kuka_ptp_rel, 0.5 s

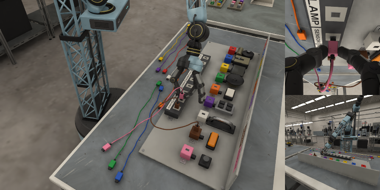R joints -2 52 -41 109 -2 20 -5, 577 -447 90, -12 -52 -85, 96 -28 4, 14, tips 0 -19 175, 30 94 177, 0 18 177, -30 94 176. Torso joints 634. Base. Camera 528 -1200 773, -13 71 -69, 98 18 0

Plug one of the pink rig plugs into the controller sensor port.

PTP_REL {A1 0.71, A2 1.02, A3 0.71, A4 -1.52, A5 -0.22, A6 2.13, A7 -0.56}
GRIP(0.1)
SET_thumb({thumb_x 0.0, thumb_y 2.1, thumb_z -1.1})
SET_middle({middle_x 0.0, middle_y -2.8, middle_z -2.9})
